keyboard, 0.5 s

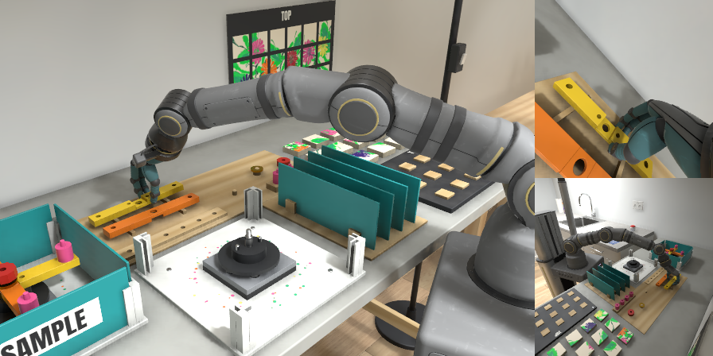R -232 455 871, 0 100 0, -69 0 72, 19, tips 13 23 104, 20 54 105, 5 54 105. Base. Camera 478, 0 43 90, 100 0 0

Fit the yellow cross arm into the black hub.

> d77 r49 s68 j1 x14
